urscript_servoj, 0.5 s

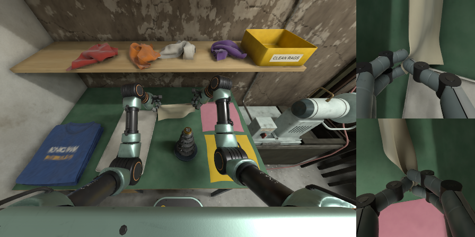R joints 36 -8 84 15 -95 8, 658 -98 902, 37 38 -85, 92 -8 37, 0, tips 0 -13 143, 12 -3 145, -12 1 142. L joints 29 -8 94 10 -96 5, 633 123 892, 43 -30 -85, -90 -6 -43, 0, tips 0 -8 141, 12 -18 146, -12 -20 145. Torso joints 661. Base. Head 0 52. Camera 130 0 1416, 62 0 -79, 0 -100 0
servoj([0.6210, -0.1338, 1.4746, 0.2575, -1.6637, 0.1426]) # right
rq_move(255) # right
set_thumb([0.000, -0.013, 0.143]) # right
set_index([0.012, -0.003, 0.145]) # right
set_middle([-0.012, 0.001, 0.142]) # right
servoj([0.5013, -0.1349, 1.6458, 0.1746, -1.6768, 0.0849]) # left
rq_move(255) # left
set_thumb([0.000, -0.008, 0.141]) # left
set_index([0.012, -0.018, 0.146]) # left
set_middle([-0.012, -0.020, 0.145]) # left
set_torso([0.661])
set_base([0.000, 0.000, 0.0000])
set_head([0.0009, 0.9004])

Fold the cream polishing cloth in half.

servoj([0.6438, -0.0865, 1.4964, 0.3851, -1.6063, 0.1634]) # right
set_thumb([0.000, 0.001, 0.136]) # right
set_index([0.012, -0.015, 0.138]) # right
set_middle([-0.012, -0.004, 0.140]) # right
servoj([0.5234, -0.0923, 1.6678, 0.2854, -1.5997, 0.1062]) # left
set_thumb([0.000, -0.018, 0.134]) # left
set_index([0.012, -0.004, 0.141]) # left
set_middle([-0.012, -0.012, 0.142]) # left
set_base([0.000, 0.000, 0.0002])
